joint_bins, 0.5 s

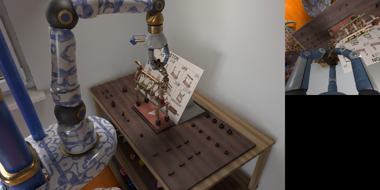R joints -29 6 -40 96 5 79 -34, 450 -44 380, 3 2 -100, 92 39 3, 20, tips 0 -19 146, 13 7 146, -17 10 146. Torso joints 510. Base. Camera -118 -703 833, 48 66 -57, 78 -62 -6

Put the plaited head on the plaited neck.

144 144 124 123 142 122 105 9 128 128 128 128 128 128 128 128 128 128 128 128 128
